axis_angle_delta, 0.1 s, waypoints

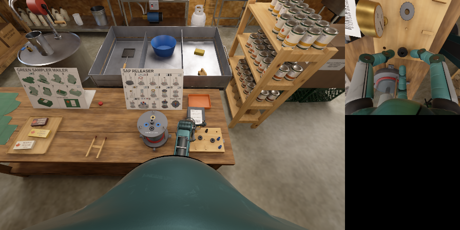R 470 -73 89, 0 0 -100, -94 34 0, 42, tips 0 -29 153, 25 15 152, -25 15 152. Base. Head 1 57. Camera 100 2 900, 54 1 -84, 3 -100 0

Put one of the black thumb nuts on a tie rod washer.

position: 0.1 0.0 0.0; rotation: -0.17 -0.98 0.10 0.2; gripper: 4.2; thumb: 0.0 0.0 0.0; index: 0.0 0.0 0.0; middle: 0.0 0.0 0.0
base: 0.0 0.0 0.0
head: 0.3 0.0
